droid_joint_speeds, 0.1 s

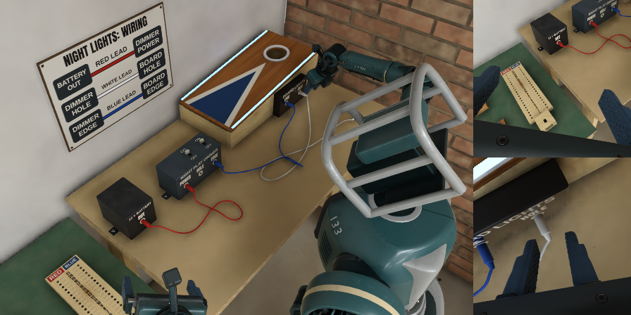R joints 75 99 -85 77 -92 57 12, 362 -720 82, 35 -24 -90, -53 -84 2, 30. L joints 26 56 27 125 -80 92 -30, 392 297 324, 60 -62 -50, -80 -48 -36, 110. Torso joints 350. Base. Camera 98 636 1088, 27 -65 -71, -93 -38 0

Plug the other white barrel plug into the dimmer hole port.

[0.58, 0.32, -0.45, 0.58, -0.69, 0.50, 1.66, 0.73, -0.02, -0.01, 0.01, 0.01, -0.01, 0.00, -0.01, 0.00, 0.006, 0.000, 0.000, 0.00]
